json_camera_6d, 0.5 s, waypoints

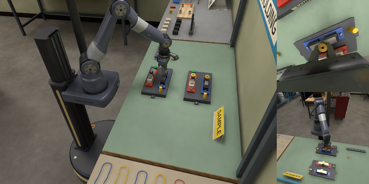R 168 -134 1429, 7 73 68, -37 65 -67, 28. Base. Camera 1816, -6 -74 -67
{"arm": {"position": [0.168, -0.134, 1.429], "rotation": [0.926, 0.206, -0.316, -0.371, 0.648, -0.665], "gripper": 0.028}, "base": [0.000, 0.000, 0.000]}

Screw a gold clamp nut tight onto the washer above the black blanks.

{"arm": {"position": [0.168, -0.134, 1.429], "rotation": [0.097, 0.672, -0.734, -0.993, 0.116, -0.024], "gripper": 0.017}, "base": [0.000, 0.000, 0.000]}
